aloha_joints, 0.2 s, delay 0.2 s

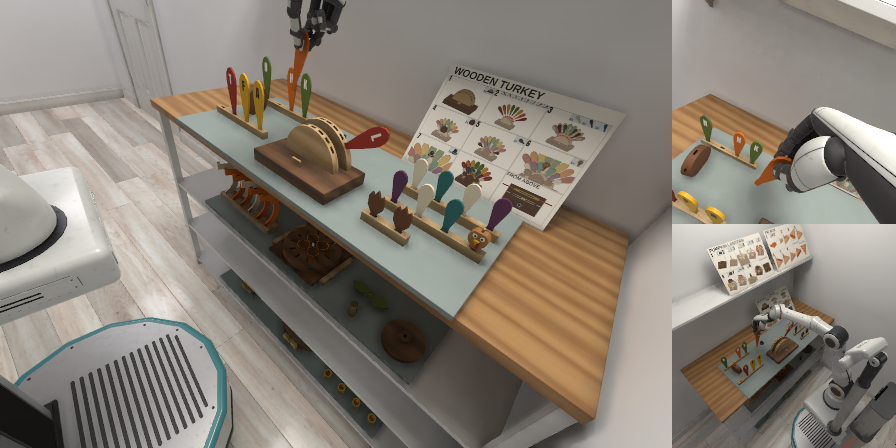R joints -6 13 90 13 44 -24, 718 170 1142, 2 27 -96, 98 17 7, 1, tips 22 56 176, 30 79 178, 6 77 178, -14 57 94, -31 56 85. Torso joints 514. Base. Camera 219 -557 1297, 54 54 -65, 77 -62 12
[-0.109, 0.235, 1.575, 0.223, 0.763, -0.424, 0.01, 0.022, 0.056, 0.176, 0.030, 0.079, 0.178, 0.006, 0.077, 0.178, -0.014, 0.057, 0.094, -0.031, 0.056, 0.085, 0.514, 0.000, 0.000, 0.000]

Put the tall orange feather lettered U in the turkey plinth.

[0.129, 0.222, 1.601, 0.462, 0.937, -0.793, 0.00, 0.021, 0.070, 0.171, 0.030, 0.073, 0.177, 0.006, 0.072, 0.175, -0.014, 0.057, 0.094, -0.030, 0.056, 0.085, 0.514, 0.000, 0.000, 0.000]
